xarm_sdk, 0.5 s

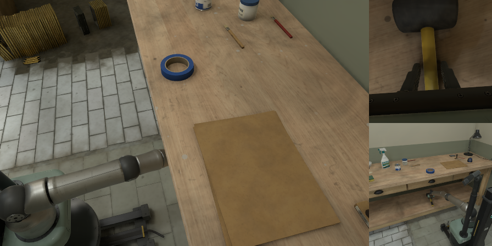R 851 126 268, 49 -9 -87, -19 -98 0, 37. Base. Camera 511 -482 1494, 14 60 -78, 97 -25 -2
arm.set_servo_cartesian([851.0, 125.6, 268.3, 180.0, -30.1, -10.8])
arm.set_gripper_position(288)
base.move(0.0, 0.0, 0.0)

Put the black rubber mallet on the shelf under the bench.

arm.set_servo_cartesian([850.6, 125.9, 269.6, 180.0, -30.1, -10.7])
arm.set_gripper_position(601)
base.move(0.2, 0.0, 0.0)
